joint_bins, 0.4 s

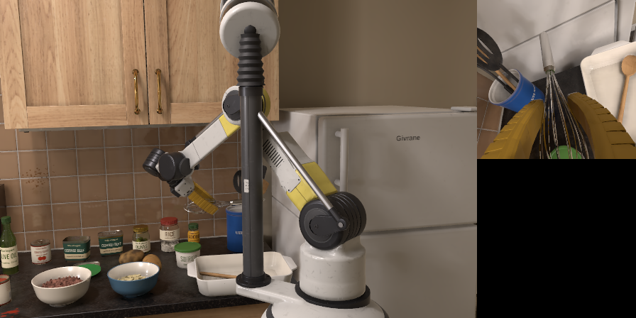R joints -81 45 123 -46 106 -55, 296 551 221, 65 -37 -66, -67 -70 -26, 36. Torso joints 230. Camera -989 -427 625, 82 55 -15, 56 -83 -2

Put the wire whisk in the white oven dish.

129 127 166 147 129 90 0 128
